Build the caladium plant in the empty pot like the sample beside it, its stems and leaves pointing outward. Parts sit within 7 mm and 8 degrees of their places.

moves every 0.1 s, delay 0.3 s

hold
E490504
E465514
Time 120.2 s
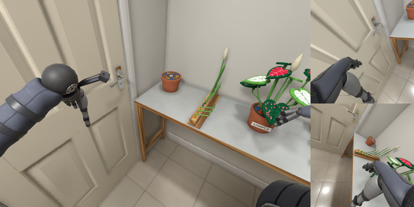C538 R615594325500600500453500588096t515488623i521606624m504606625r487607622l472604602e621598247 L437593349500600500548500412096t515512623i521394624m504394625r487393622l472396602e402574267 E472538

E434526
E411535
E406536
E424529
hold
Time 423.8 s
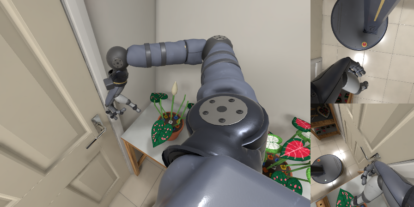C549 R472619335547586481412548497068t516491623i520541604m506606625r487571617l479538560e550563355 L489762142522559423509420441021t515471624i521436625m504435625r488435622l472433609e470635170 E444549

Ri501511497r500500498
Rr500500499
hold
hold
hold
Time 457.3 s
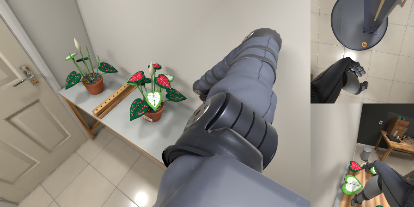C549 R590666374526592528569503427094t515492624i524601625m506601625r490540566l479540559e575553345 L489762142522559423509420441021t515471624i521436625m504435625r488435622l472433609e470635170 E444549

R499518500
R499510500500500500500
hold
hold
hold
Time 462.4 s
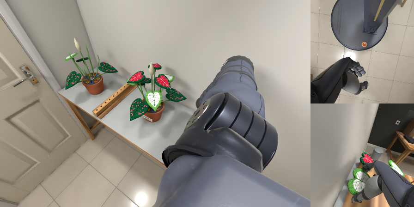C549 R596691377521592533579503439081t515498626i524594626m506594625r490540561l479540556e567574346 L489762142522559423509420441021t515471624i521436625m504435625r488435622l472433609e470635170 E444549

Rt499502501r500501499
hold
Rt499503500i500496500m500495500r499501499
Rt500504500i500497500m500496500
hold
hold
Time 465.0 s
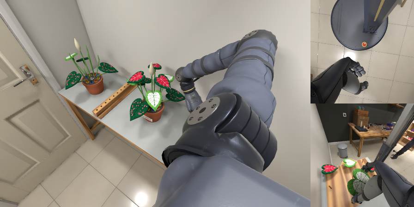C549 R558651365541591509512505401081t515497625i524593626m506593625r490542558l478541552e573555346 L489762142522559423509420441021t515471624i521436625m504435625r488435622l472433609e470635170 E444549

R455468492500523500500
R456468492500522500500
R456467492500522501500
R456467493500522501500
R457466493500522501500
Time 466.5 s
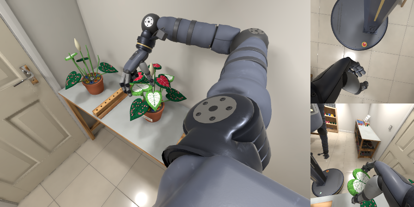C549 R485596350519593469410504456081t515497625i524593626m506593625r490542558l478541552e569555348 L489762142522559423509420441021t515471624i521436625m504435625r488435622l472433609e470635170 E444549

R458469492502515501500
R461473492502511501500
R470480494502506501500
R480488495
R491495497501500501500
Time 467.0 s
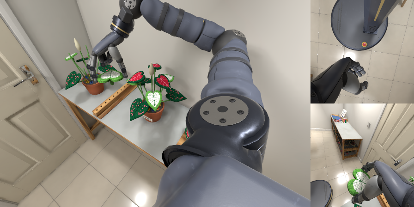C549 R461578346507595468401502487081t515497625i524593626m506593625r490542558l478541552e557558354 L489762142522559423509420441021t515471624i521436625m504435625r488435622l472433609e470635171 E444549

hold
hold
R501500500
hold
B505500500
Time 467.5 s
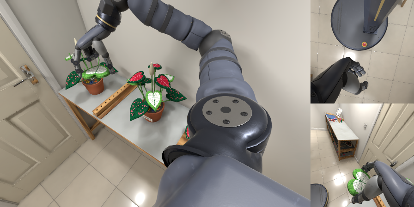C549 R454574344504595470400501490081t515497625i524593626m506593625r490542558l478541552e548559356 L489762142522559423509420441021t515471624i521436625m504435625r488435622l472433609e471635171 E444549

B515500500
B525500500
B535500500
B543500499
B551500499
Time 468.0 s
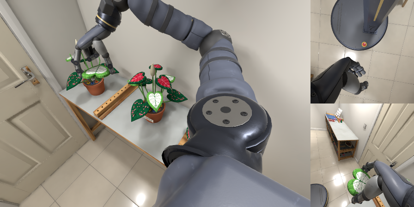C548 R453573345504595471400501490081t515497625i524593626m506593625r490542558l478541552e547559357 L488762143522560423509420441021t515471624i521436625m504435625r488435622l472433609e470635171 E444549

B557500499
Rt501506501 B562500499
B566500499
B568500499
B568500499
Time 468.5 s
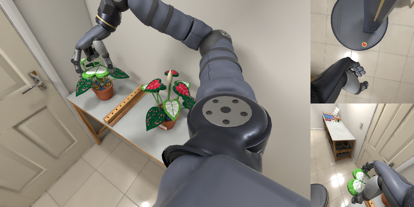C548 R454574345504595470401501490081t515497625i524593626m506593625r490542558l478541552e550559355 L489762142522559423509420441021t515471624i521436625m504435625r488435622l472433609e473635169 E444549

B566500499
B563500499
B558500499
B552500499
B544500499
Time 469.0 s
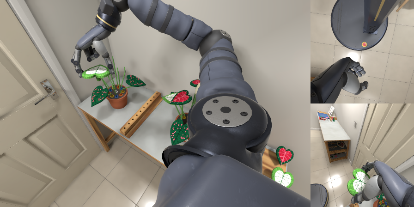C549 R454574344504595470401502490081t515497625i524593626m506593625r490542558l478541552e551559354 L490762142522559423509420441021t515471624i521436625m504435625r488435622l472433609e474635168 E444549

B536500499
B527500500
B517500500
hold
hold
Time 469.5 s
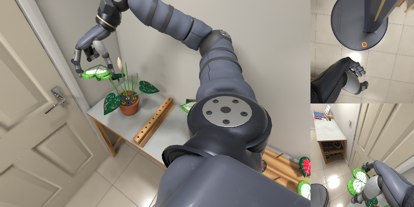C549 R454574344505595470401502490081t515497625i524593626m506593625r490542558l478541552e550559355 L490762142522559422509420441021t515471624i521436625m504435625r488435622l472433609e473635169 E444549

hold
hold
hold
hold
R499502510
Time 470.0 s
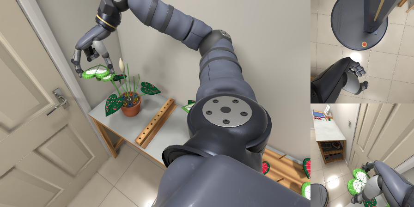C548 R454574345504595470401501490081t515497625i524593626m506593625r490542558l478541552e547559357 L489762142522559423509420441021t515471624i521436625m504435625r488435622l472433609e470635171 E444549

R501504520500501500500
R503508533500505500500
R504513543500510500500
R506516549499513499500
R509518551499513499500
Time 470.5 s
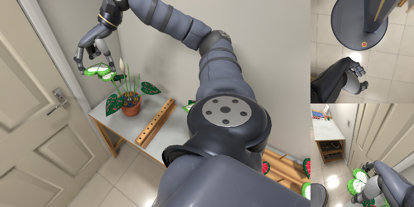C548 R454575351504595470400501491081t515497625i524593626m506593625r490542558l478541552e548559356 L489762142522559423509420441021t515471624i521436625m504435625r488435622l472433609e470635171 E444549

R511518551499514499500
R513517550499515500500
R515517549500515500500t499506501
R516518548500515500500
R516519548499515500500
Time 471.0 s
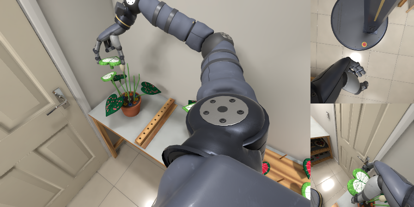C549 R458584377497594467401503516080t515497625i524593626m506593625r490542558l478541552e550561355 L489762142522559423509420441021t515471624i521436625m504435625r488435622l472433609e471635170 E444549

R516519548499515500500e495500501
R517519548499516500500
R518520547499517500500
R518523545499517500500
R517524544499517500500
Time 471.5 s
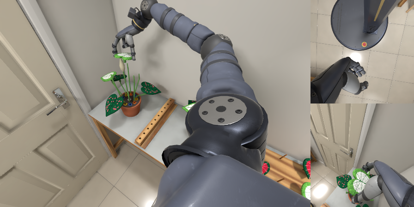C549 R465593401489594467409504540081t515497625i524593626m506593625r490542558l478541552e549562355 L489762142522559423509420441021t515471624i521436625m504435625r488435622l472433609e471635171 E444549

R515529540499518500500
R512532534500517500500
R508532521500512500500
R503529509500507501500
R500523502500504500500
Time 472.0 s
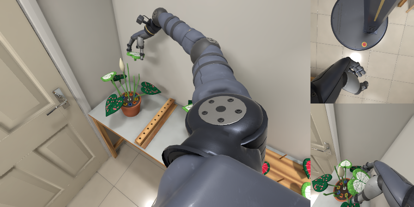C549 R475608428477593470428505570081t515497625i524593626m506593625r490542558l478541552e542565357 L489762142522559423509420441021t515471624i521436625m504435625r488435622l472433609e471635171 E444549

R500517499
R500509499501500500500
hold
hold
hold
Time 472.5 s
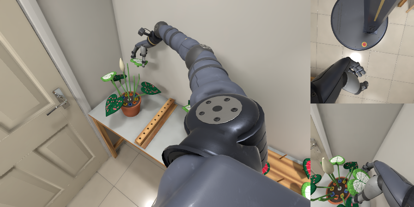C549 R477622432474592472436506576081t515497625i524593626m506593625r490542558l478541552e538570356 L489762142522559423509420441021t515471624i521436625m504435625r488435622l472433609e471635171 E444549

Rt501506501
R500501500
R500507499
R500513498
R501517498
R501517499
R500515499
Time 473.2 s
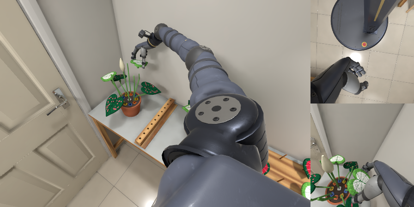C549 R477624432474592472435505576080t515497625i524593626m506593625r490542558l478541552e539571356 L489762142522559423509420441021t515471624i521436625m504435625r488435622l472433609e471635171 E444549

R500511499
R500506500
hold
hold
hold
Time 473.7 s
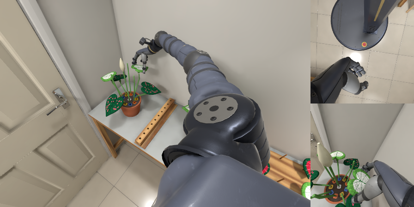C549 R477631431474592472435505576080t515497625i524593626m506593625r490542558l478541552e537575355 L489762142522559423509420441021t515471624i521436625m504435625r488435622l472433609e471635171 E444549

R501502500
R501505500
R500506500
R500505501
R500504500
R500503500
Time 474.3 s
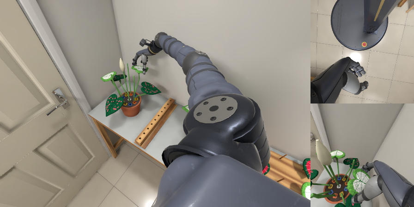C549 R477633431474592472435505576080t515497625i524593626m506593625r490542558l478541552e536576355 L489762142522559423509420441021t515471624i521436625m504435625r488435622l472433609e471635171 E444549

hold
hold
hold
R499503499
R500506499
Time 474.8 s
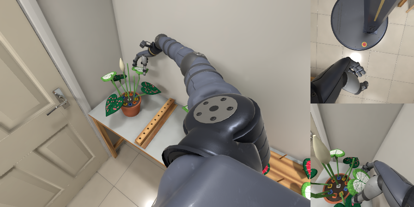C549 R477635431474592472435505576080t515497625i524593626m506593625r490542558l478541552e535576355 L489762142522559423509420441021t515471624i521436625m504435625r488435622l472433609e471635171 E444549

R500506499
R500505500
R500505500
R500504500
hold
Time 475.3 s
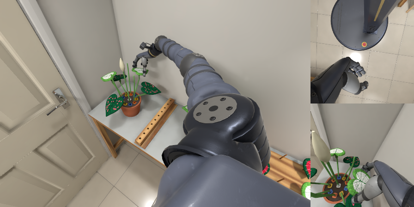C549 R477637431474592472435505576080t515497625i524593626m506593625r490542558l478541552e534577355 L489762142522559423509420441021t515471624i521436625m504435625r488435622l472433609e471635171 E444549

R500501499
hold
hold
hold
hold
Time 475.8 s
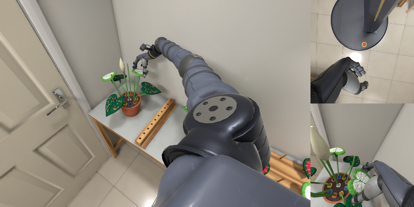C549 R477638431474592472435505576080t515497625i524593626m506593625r490542558l478541552e533578355 L489762142522559423509420441021t515471624i521436625m504435625r488435622l472433609e471635171 E444549

Rt499503500i500499500m500498500
Rt500501500i500499500m500499500
Rt500498500i500502500m500502500
Rt500497500i500503500m500503500
Rt500497499i500505500m500504500
Rt500496499i500506500m500510500r500500502l500500502
Rt500496499i500505500r501498503l500500503
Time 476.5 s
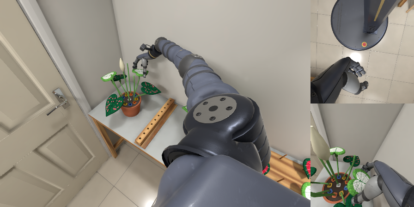C549 R477639431474592472435505576084t515495625i524594626m506594625r490542558l478541552e533578355 L489762142522559423509420441021t515471624i521436625m504435625r488435622l472433609e471635171 E444549

Ri500504500r500499506l500499503
Ri500504499l500500503
Rt500499500r500500504
Rl500500502
Rr500500502
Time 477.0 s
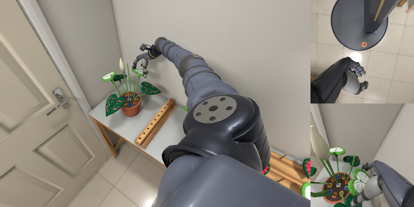C549 R477639431474592472435505576096t515490624i524602626m506604625r490540561l478541555e533578355 L489762142522559423509420441021t515471624i521436625m504435625r488435622l472433609e471635171 E444549

hold
Rl501500501
hold
Rl501499501
hold
R501496501
R503489503l500499501
R504479504
R504470504e509484504
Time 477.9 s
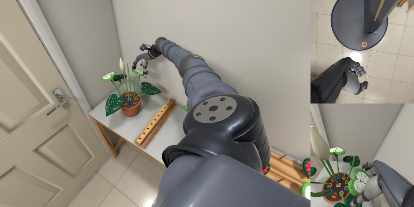C549 R477639431474592472435505576096t515489624i524604625m506604625r490540566l479540559e533578355 L489762142522559423509420441021t515471624i521436625m504435625r488435622l472433609e471635171 E444549

R503461502
R501452500
R500447496500500499500
R499444491501500498500
R494447482502500497500
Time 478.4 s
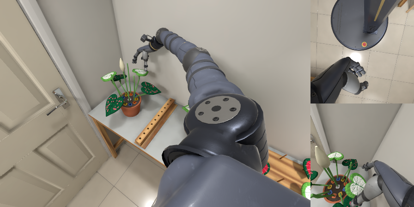C549 R479626433474593472435505576096t515489624i524604625m506604625r490540566l479539560e537572356 L489762142522559423509420441021t515471624i521436625m504435625r488435622l472433609e471635171 E444549

R488454471503500496500
R482468461504499494500
R475486454505499493500
R469501451505499494500e512494497
R467510450504499495500
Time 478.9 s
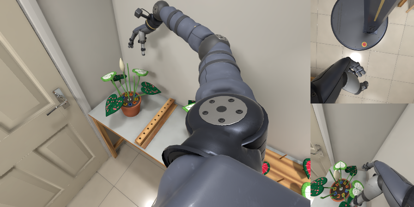C549 R476598425478595476436505577096t515489624i524604625m506604625r490540566l479539560e549562355 L489762142522559423509420441021t515471624i521436625m504435625r488435622l472433609e471635171 E444549

R467515452503499495500
R467519453502499495500
R468520454502499496500
R469520454502499496500
R469521454502498497500
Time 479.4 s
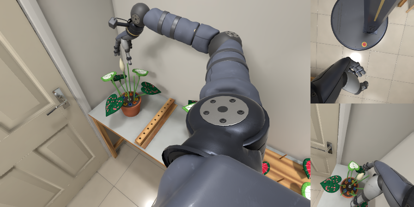C549 R463597403489598484436505576096t515489624i524604625m506604625r490540566l478539560e554560354 L489762142522559423509420441021t515471624i521436625m504435625r488435622l472433609e471635171 E444549

R470521454502498498500
R471521454501499498500e474511503
R472522453501499498500e472511502
R474521453
R476520452500498500500
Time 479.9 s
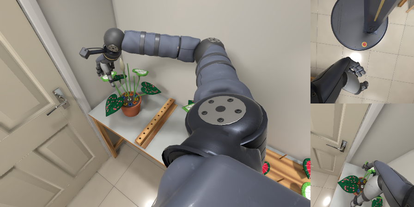C549 R445609375497599488434506575096t515489624i524604625m506604625r490540566l479539560e544566356 L489762142522559423509420441021t515471624i521436625m504435625r488435622l472433609e471635171 E444549

R478520450499498501500
R481520448498499501500
R485519450498499501500
R490520453498499502500e480516493
R495521462498499503500e487513494 Le497500497
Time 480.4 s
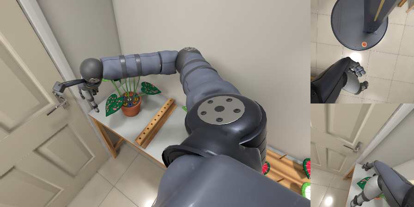C549 R431621349498599489432507573096t515489624i524604625m506604625r490540566l479539560e528574356 L489762142522559423509420441021t515471624i521436625m504435625r488435622l472433609e471635171 E444549

R499519477
R500513491499500501500
R500506497
hold
hold
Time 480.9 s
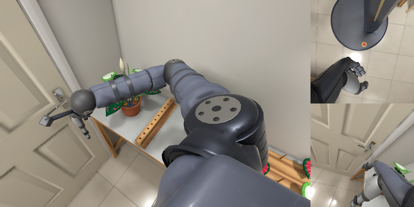C548 R426631327495599486431507572096t515489624i524604625m506604625r490540566l479539560e519582353 L490762142522559423509420441021t515471624i521436625m504435625r488435622l472433609e471635171 E444549

R501500500
B497500500
B489500500
B477500500
B465500500
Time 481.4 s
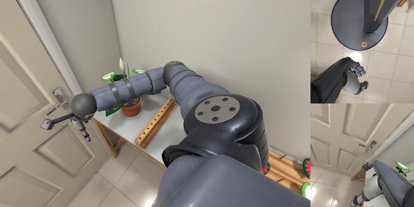C549 R426633326494599485431507572096t515489624i524604625m506604625r490540566l479539560e519583352 L490762142522559423509420441021t515471624i521436625m504435625r488435622l472433609e470635171 E444549

B455500501
R504497497 B446500501
B440500501
B437500501
B436500501
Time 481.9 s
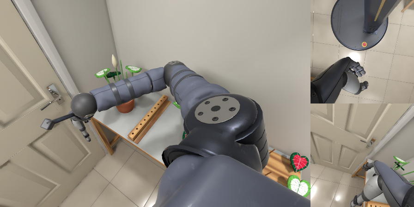C549 R427633326495599485431507572096t515489624i524604625m506604625r490540566l479539560e517583354 L490762142522559423509420441021t515471624i521436625m504435625r488435622l472433609e468635172 E444549

B436500501
B440500501
B446500501
B453500501
B463500501
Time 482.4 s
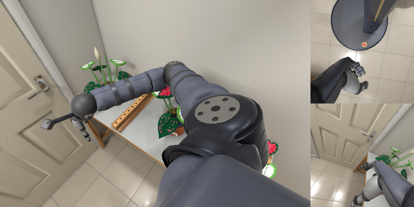C548 R426633326494599485431507572096t515489624i524604625m506604625r490540566l479539560e516583354 L489762142522559423509420441021t515471624i521436625m504435625r488435622l472433609e467635172 E444549

B474500500
B486500500
hold
hold
hold
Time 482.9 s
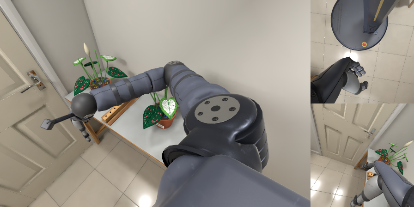C548 R426633326494599486431506572096t515489624i524604625m506604625r490540566l479539560e517583353 L489762142522560423509420441021t515471624i521436625m504435625r488435622l472433609e469635172 E444549

hold
hold
hold
hold
hold
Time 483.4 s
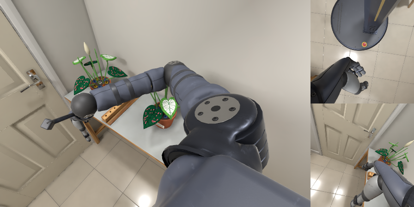C549 R426633326494599485431507572096t515489624i524604625m506604625r490540566l479539560e519583352 L490762142522559423509420441021t515471624i521436625m504435625r488435622l472433609e471635170 E444549

R503511500t500501501i500498501m500498500
R509522500
R520532499
R530537498
R539540498
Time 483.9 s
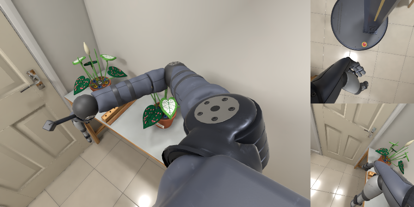C549 R427635326494599485431507572096t515489624i524604625m506604625r490540566l479539560e520584352 L490762142522559423509420441021t515471624i521436625m504435625r488435622l472433609e471635170 E444549

R543538497501500500500
R545535495e535500497
R547533494e534497497
R549530494e534495496
R550528493501500500500e533494495
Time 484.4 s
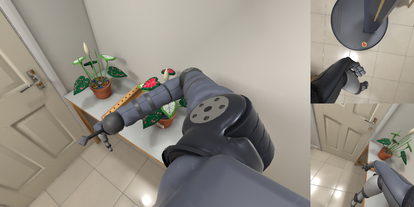C549 R443654325494599486431506572096t515491624i524602625m506603625r490540566l479539560e534589350 L489762142522559423509420441021t515471624i521436625m504435625r488435622l472433609e470635170 E444549

R551526492
R552523491502499499500
R553521491503497497500
R553519491504497496500
R553516490504496496500
